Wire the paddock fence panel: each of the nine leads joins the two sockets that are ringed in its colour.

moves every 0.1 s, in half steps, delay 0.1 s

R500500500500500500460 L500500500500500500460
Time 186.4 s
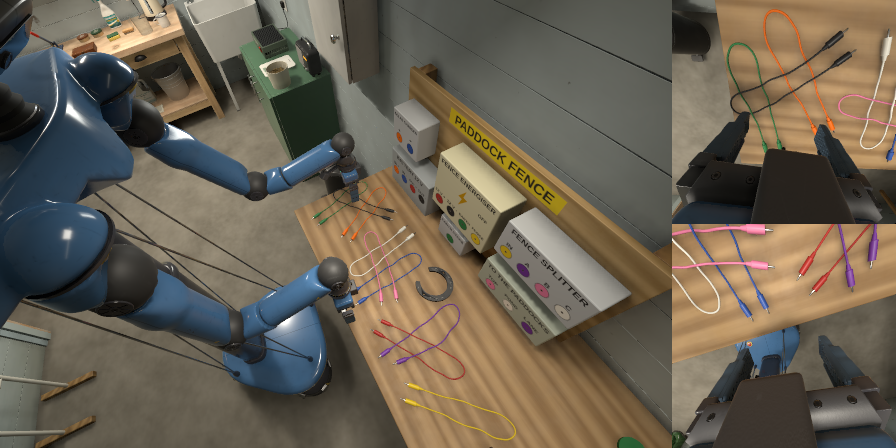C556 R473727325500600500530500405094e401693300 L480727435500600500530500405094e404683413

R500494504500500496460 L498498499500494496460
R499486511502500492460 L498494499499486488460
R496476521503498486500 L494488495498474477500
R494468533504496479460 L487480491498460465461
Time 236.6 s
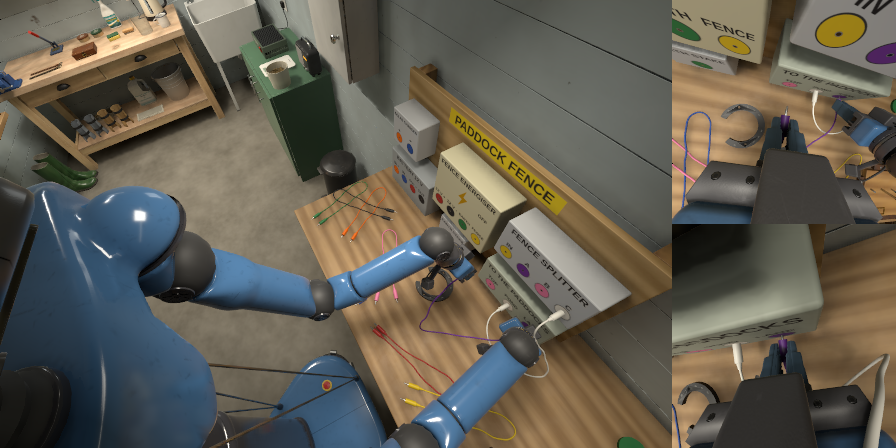C556 R596741305540585535542517411012e510676237 L561710338547588505542482411012e461683314

R527492514503500495500
R532490516504500493500
R532490516
R525490513
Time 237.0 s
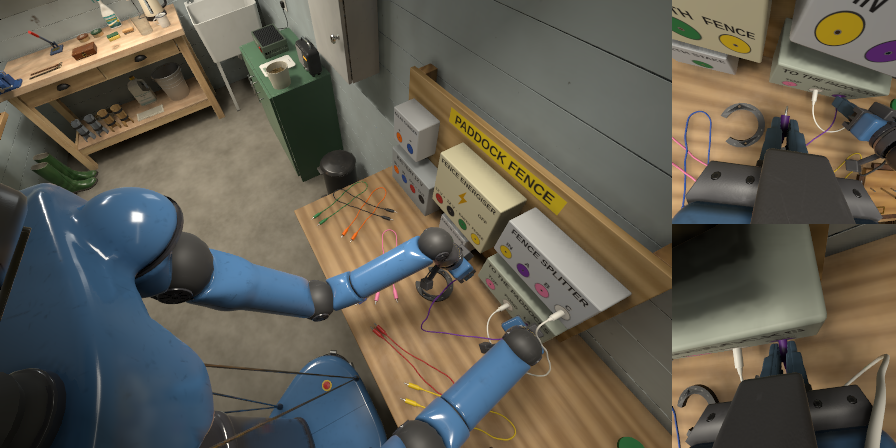C556 R598741305540585535542517411012e512674239 L561710337547588505542482411012e461683314

R518492509
R509496505502502496500
R507496504
hold
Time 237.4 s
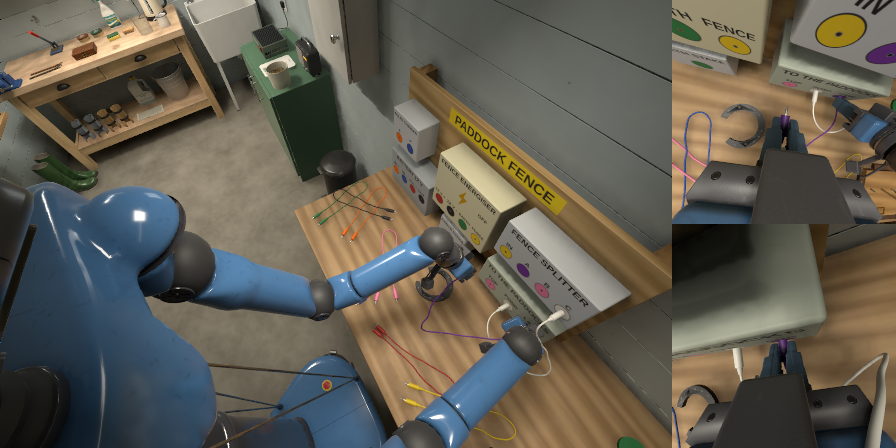C556 R598741305540585535542517411012e511675238 L561711338546588505542482411012e461683314

R507496504
hold
R502500501500500500500
hold
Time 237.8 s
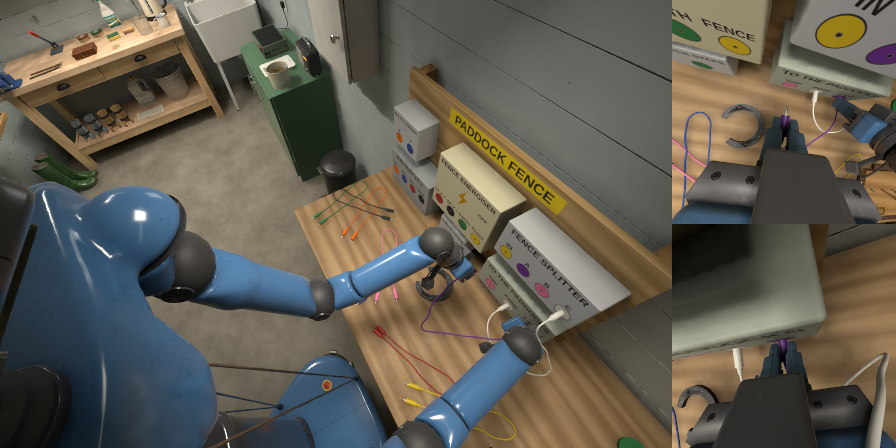C556 R598741305540585535542517411012e511675238 L561710338547588505542482411012e461683314

hold
hold
R500500500
hold
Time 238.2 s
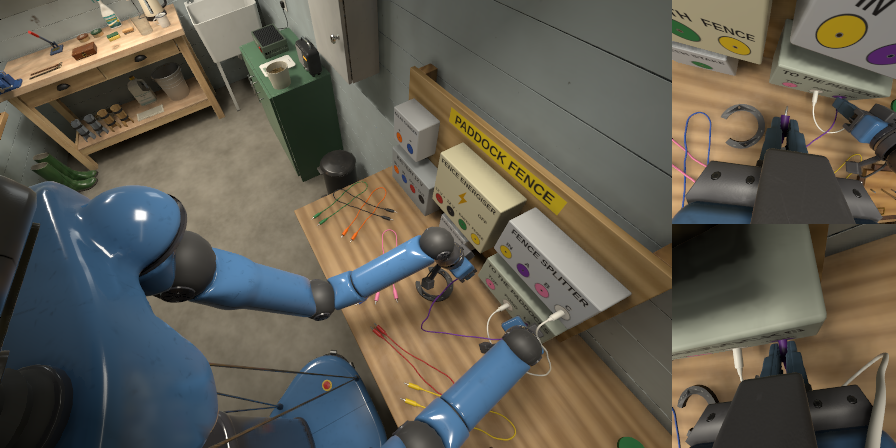C556 R598741305540585535542517411012e511675238 L561711338547588505542482411012e461683314

hold
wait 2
R500500500500500500518
hold
hold
